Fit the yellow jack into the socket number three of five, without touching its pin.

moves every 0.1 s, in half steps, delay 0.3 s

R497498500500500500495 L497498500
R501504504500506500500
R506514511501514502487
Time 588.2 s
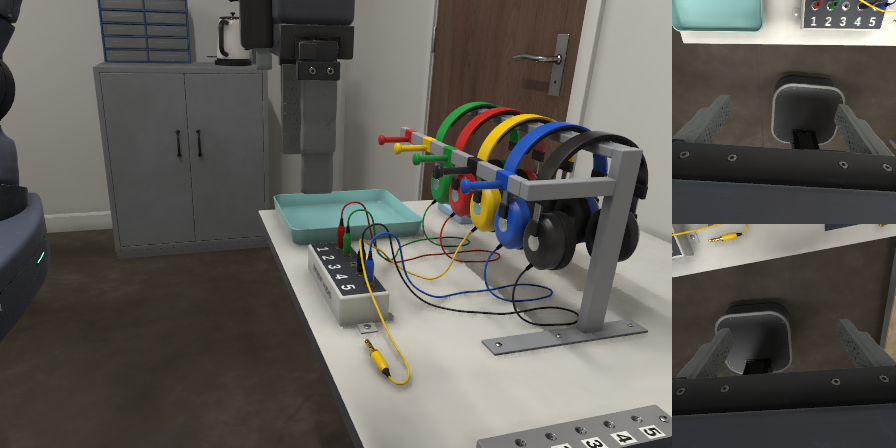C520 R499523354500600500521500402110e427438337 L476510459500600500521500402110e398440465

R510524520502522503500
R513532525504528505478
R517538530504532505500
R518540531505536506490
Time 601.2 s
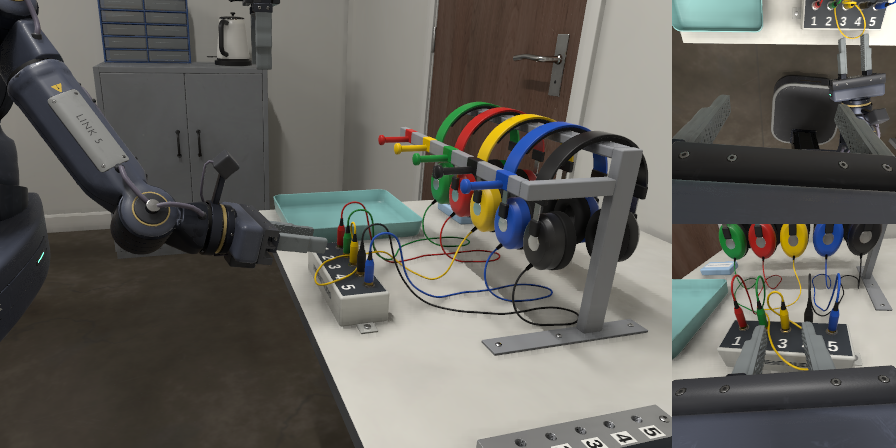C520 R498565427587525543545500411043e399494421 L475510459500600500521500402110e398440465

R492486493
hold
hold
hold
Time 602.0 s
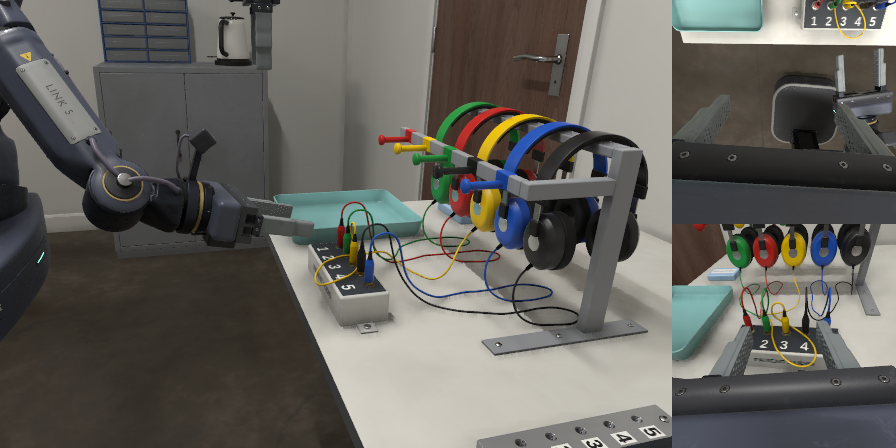C520 R493558425587525543545500411066e394485418 L475510459500600500521500402110e398440465

hold
hold
hold
hold
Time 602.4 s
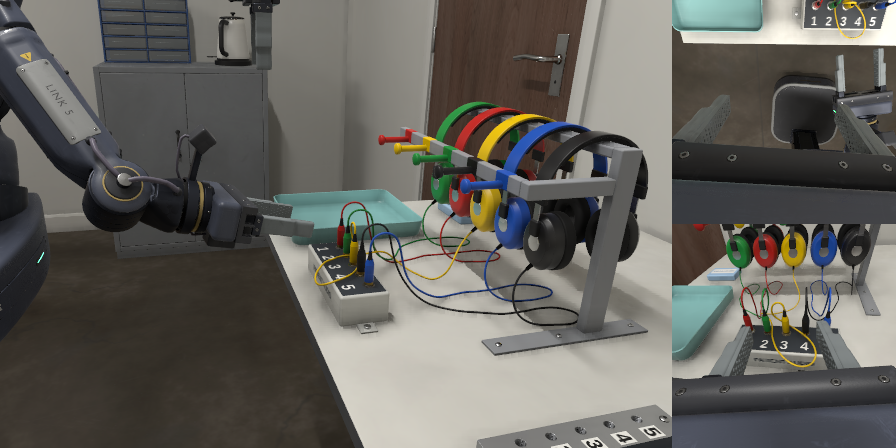C520 R493558425587525543545500411066e394485418 L475510459500600500521500402110e398440465

done
